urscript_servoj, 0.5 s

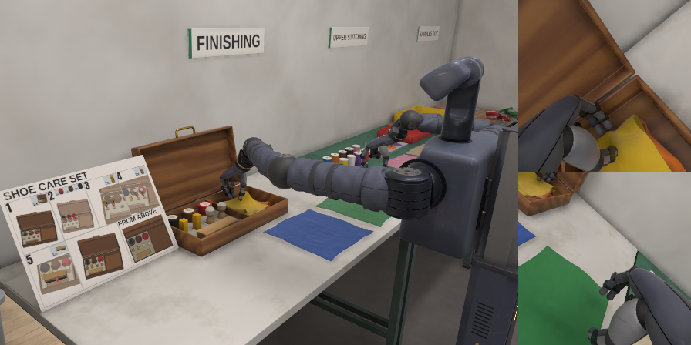R joints 108 92 -99 133 -107 67 -141, 426 -344 142, 1 0 -100, 100 10 1, 51, tips 15 14 124, 23 80 125, 6 80 125, -10 40 66, -22 39 60. L joints 86 8 -92 45 66 -61 45, 749 68 52, -7 0 -100, -100 -2 7, 24, tips 15 -27 124, 24 -67 125, 6 -66 125, -10 -40 66, -21 -39 60. Torso joints 598. Base. Camera -308 1199 680, 61 -72 -33, -76 -65 3
servoj([1.8794, 1.6138, -1.7252, 2.3214, -1.8658, 1.1623, -2.4668]) # right
rq_move(121) # right
set_thumb([0.015, 0.014, 0.124]) # right
set_index([0.023, 0.080, 0.125]) # right
set_middle([0.006, 0.080, 0.125]) # right
set_ring([-0.010, 0.040, 0.066]) # right
set_little([-0.022, 0.039, 0.060]) # right
servoj([1.5065, 0.1388, -1.5995, 0.7832, 1.1567, -1.0634, 0.7866]) # left
rq_move(190) # left
set_thumb([0.015, -0.027, 0.124]) # left
set_index([0.024, -0.067, 0.125]) # left
set_middle([0.006, -0.066, 0.125]) # left
set_ring([-0.010, -0.040, 0.066]) # left
set_little([-0.021, -0.039, 0.060]) # left
set_torso([0.598])
set_base([0.000, 0.000, 0.0000])

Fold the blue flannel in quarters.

servoj([1.8452, 1.5221, -1.7327, 2.3437, -1.9294, 1.1495, -2.3293]) # right
rq_move(120) # right
set_little([-0.021, 0.039, 0.060]) # right
servoj([1.5665, 0.1734, -1.5664, 0.8557, 1.1674, -1.1433, 0.7932]) # left
rq_move(122) # left
set_thumb([0.015, -0.014, 0.124]) # left
set_index([0.024, -0.079, 0.125]) # left
set_middle([0.006, -0.079, 0.125]) # left
set_little([-0.021, -0.039, 0.059]) # left
set_base([0.000, 0.000, -0.0004])
